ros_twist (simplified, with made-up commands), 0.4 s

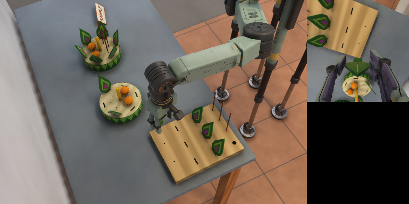R 734 333 935, 1 -2 -100, 94 33 0, 55. Base. Camera 933 844 1913, -17 -51 -84, -91 42 -7

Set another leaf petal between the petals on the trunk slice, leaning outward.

twist: {linear: {x: 0.066, y: -0.092, z: 0.014}, angular: {x: 0.01, y: -0.01, z: -0.73}}
gripper: {position: 0.055}
cmd_vel: {linear: {x: 0.000, y: 0.000}, angular: {z: 0.000}}
